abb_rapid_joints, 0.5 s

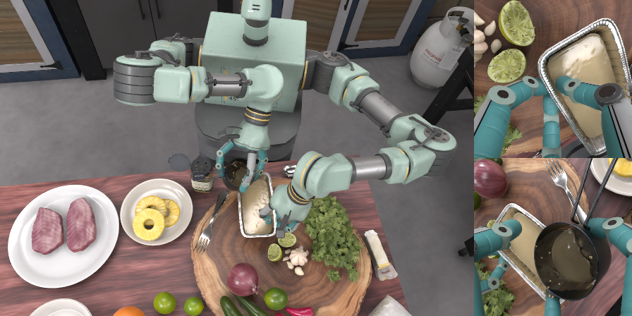R joints 128 4 -91 125 -127 119 66, 391 8 157, 61 -15 -78, -79 -26 -56, 77, tips 0 -45 146, 41 23 146, -41 23 147. L joints 108 37 -90 108 -101 98 -35, 467 104 101, 6 -25 -97, 22 -94 26, 6, tips 0 12 146, 7 -6 146, -9 -8 145. Torso joints 270. Camera 845 38 1019, -51 -5 -86, -12 99 2
T_ROB_R: MoveAbsJ [127.7,4.2,-91.3,124.7,-126.9,118.7,65.6], vmax, fine, tool0;
T_ROB_R: g_MoveTo 76.6;
T_ROB_R: Set_thumb [0.0,-44.7,146.3];
T_ROB_R: Set_index [40.7,23.3,146.5];
T_ROB_R: Set_middle [-41.0,23.2,146.6];
T_ROB_L: MoveAbsJ [108.2,37.3,-89.5,107.7,-101.3,97.8,-35.0], vmax, fine, tool0;
T_ROB_L: g_MoveTo 5.9;
T_ROB_L: Set_thumb [0.0,11.9,146.2];
T_ROB_L: Set_index [7.3,-6.0,145.6];
T_ROB_L: Set_middle [-8.6,-7.6,145.2];
Set_torso [269.8];

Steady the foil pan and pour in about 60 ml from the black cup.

T_ROB_R: MoveAbsJ [126.8,1.0,-90.4,128.3,-133.6,125.9,89.3], vmax, fine, tool0;
T_ROB_R: g_MoveTo 61.4;
T_ROB_R: Set_thumb [0.0,-44.9,146.3];
T_ROB_R: Set_index [-3.1,16.9,131.5];
T_ROB_R: Set_middle [3.0,16.9,131.6];
T_ROB_L: MoveAbsJ [108.3,37.3,-89.6,107.7,-101.4,97.8,-34.9], vmax, fine, tool0;
T_ROB_L: g_MoveTo 0.0;
T_ROB_L: Set_thumb [0.0,7.2,144.1];
T_ROB_L: Set_index [5.0,-2.4,143.2];
T_ROB_L: Set_middle [-7.1,-3.6,143.8];
